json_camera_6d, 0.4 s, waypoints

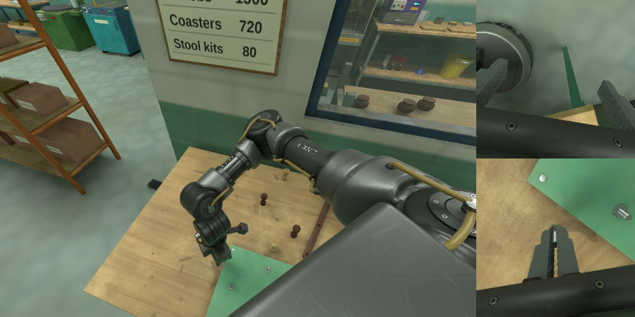R -66 310 662, -1 69 73, 52 62 -59, 6. L -530 473 384, 0 69 72, -63 -56 54, 110. Base. Camera 767, 0 -69 -72
{"right": {"position": [-0.066, 0.310, 0.662], "rotation": [0.855, -0.374, 0.360, 0.519, 0.622, -0.586], "gripper": 0.006}, "left": {"position": [-0.530, 0.473, 0.384], "rotation": [-0.779, 0.452, -0.435, -0.627, -0.564, 0.537], "gripper": 0.110}, "base": [0.000, 0.000, 0.000]}

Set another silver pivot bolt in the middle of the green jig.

{"right": {"position": [-0.067, 0.310, 0.662], "rotation": [0.854, -0.374, 0.361, 0.520, 0.621, -0.586], "gripper": 0.000}, "left": {"position": [-0.530, 0.474, 0.384], "rotation": [-0.779, 0.452, -0.435, -0.627, -0.564, 0.537], "gripper": 0.110}, "base": [-0.005, 0.000, -0.015]}
